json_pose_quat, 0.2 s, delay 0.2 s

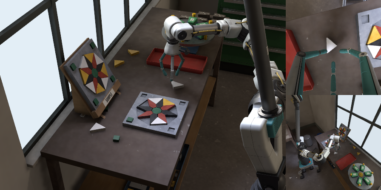R 651 -283 870, 0 0 -100, 51 86 0, 51, tips 0 -32 199, 28 16 200, -28 16 200. Base. Camera -59 1149 1974, 42 -67 -61, -85 -52 -1
{"arm": {"position": [0.651, -0.283, 0.870], "rotation": [0.001, 0.262, 0.965, -0.001], "gripper": 0.051, "thumb": [0.000, -0.032, 0.199], "index": [0.028, 0.016, 0.200], "middle": [-0.028, 0.016, 0.200]}, "base": [0.000, 0.000, 0.000]}

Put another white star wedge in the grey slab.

{"arm": {"position": [0.627, -0.294, 0.848], "rotation": [0.001, 0.059, 0.998, -0.001]}}
